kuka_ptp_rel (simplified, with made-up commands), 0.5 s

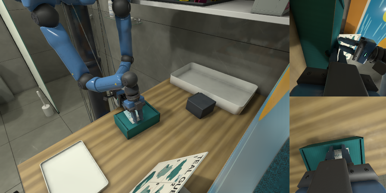R joints -23 20 95 -7 -102 24, 563 -40 85, 26 -1 -97, -6 -100 0, 26. L joints -52 -11 99 100 44 -6, 475 -34 86, 98 -13 -14, 14 -2 99, 9. Torso joints 770. Base. Camera 1010 -358 668, -61 50 -62, 63 77 0

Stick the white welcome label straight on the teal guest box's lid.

R: GRIP(26.0)
L: PTP_REL {A1 -3.78, A2 -6.76, A3 6.97, A4 -0.26, A5 3.33, A6 0.48}
L: GRIP(48.7)
